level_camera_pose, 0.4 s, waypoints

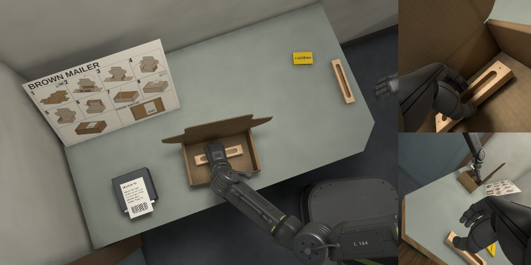R 607 1219 355, -19 98 -6, -92 -20 -35, 27, tips 13 20 104, 17 59 105, 4 59 105, -10 59 102, -23 61 92. L 74 1310 170, 0 100 4, 21 4 -98, 26, tips 13 -20 104, 18 -59 105, 3 -59 105, -11 -58 102, -23 -56 92. Base. Camera 2092, 1 98 19, 100 -1 0
R652805339481598494408480465027t500500500i500500500m500500500r500500500l500500500 L519827293500600504521504402026t500500500i500500500m500500500r500500500l500500500 B500500500

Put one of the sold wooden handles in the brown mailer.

Ri500500499l501501500 L519830293499600503521504402031t500503500i500498500m500497500r500498500l500497500
